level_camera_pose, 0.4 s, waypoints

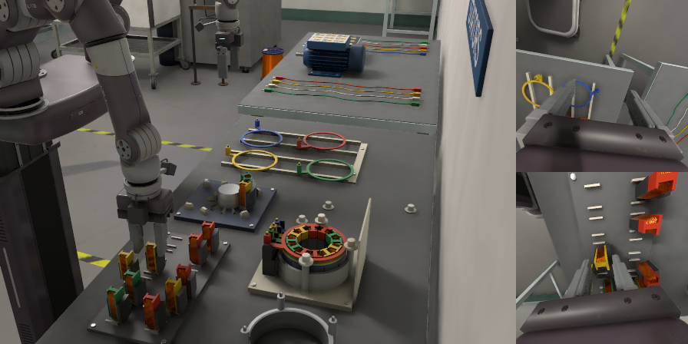R -216 622 892, 0 100 0, 98 0 -21, 38. L -94 497 1669, 0 100 0, 30 0 95, 94. Base. Camera 687, 0 46 89, 100 1 0
R446655473500600500598500479038 L477624667500600500530500595094 B500500500

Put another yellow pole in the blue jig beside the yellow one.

R446655473500600500598500479013
